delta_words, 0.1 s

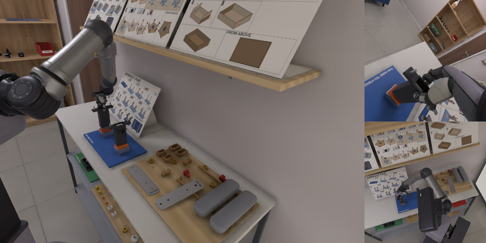R -392 483 1006, 2 100 0, -68 1 73, 23, tips 13 19 105, 20 56 106, 4 55 106, -8 37 46. Base. Camera 655, 3 47 88, 100 -5 0

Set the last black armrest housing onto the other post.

R down 12 tipaway 0 close 15t501522493i498489497m500489496r500500500 B500500500
